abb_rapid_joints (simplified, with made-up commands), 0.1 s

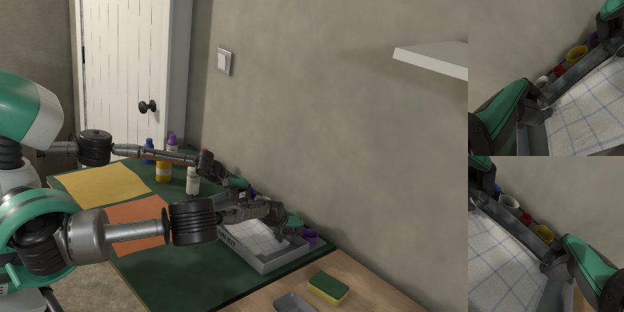R joints -66 146 47 62 106 -22 19, 737 -253 25, 16 6 -98, 97 16 17, 0, tips 16 40 123, 16 55 124, 6 45 63, -10 43 56, -22 42 51. L joints 92 -1 -88 40 54 -47 46, 737 -56 29, 17 -7 -98, -97 16 -18, 0, tips 16 -39 124, 16 -54 124, 6 -45 63, -10 -43 56, -22 -42 51. Torso joints 225. Base. Camera -171 -977 850, 61 66 -44, 77 -63 11
T_ROB_R: MoveAbsJ [-66.2,146.2,47.5,62.1,106.2,-21.6,19.1], v10, fine, tool0;
T_ROB_R: g_MoveTo 0.0;
T_ROB_R: Set_thumb [15.6,39.7,123.1];
T_ROB_R: Set_index [16.3,55.0,124.2];
T_ROB_R: Set_middle [6.4,44.7,62.6];
T_ROB_R: Set_ring [-9.9,43.2,55.8];
T_ROB_R: Set_little [-21.8,42.0,50.8];
T_ROB_L: MoveAbsJ [91.7,-1.3,-88.4,40.4,54.0,-46.8,46.0], v10, fine, tool0;
T_ROB_L: g_MoveTo 0.0;
T_ROB_L: Set_thumb [15.5,-39.0,123.5];
T_ROB_L: Set_index [16.4,-54.2,124.2];
T_ROB_L: Set_middle [6.3,-44.6,62.8];
T_ROB_L: Set_ring [-10.5,-42.9,55.8];
T_ROB_L: Set_little [-22.1,-42.1,50.7];
Set_torso [224.6];
Set_base [0.0,0.0,0.0];

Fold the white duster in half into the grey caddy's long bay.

T_ROB_R: MoveAbsJ [-64.9,145.7,47.1,63.3,105.9,-22.1,19.7], v60, fine, tool0;
T_ROB_R: g_MoveTo 5.1;
T_ROB_R: Set_thumb [14.6,25.7,124.1];
T_ROB_R: Set_index [15.3,68.0,125.2];
T_ROB_R: Set_middle [6.4,41.7,66.6];
T_ROB_R: Set_ring [-9.9,41.2,59.7];
T_ROB_R: Set_little [-20.8,41.0,54.8];
T_ROB_L: MoveAbsJ [92.3,-0.8,-88.1,41.5,54.1,-47.8,46.2], v50, fine, tool0;
T_ROB_L: g_MoveTo 5.3;
T_ROB_L: Set_thumb [15.5,-26.0,124.5];
T_ROB_L: Set_index [15.4,-67.2,125.2];
T_ROB_L: Set_middle [6.3,-44.6,66.8];
T_ROB_L: Set_ring [-10.5,-43.0,59.8];
T_ROB_L: Set_little [-21.1,-40.1,55.7];
Set_base [0.0,-0.1,0.0];
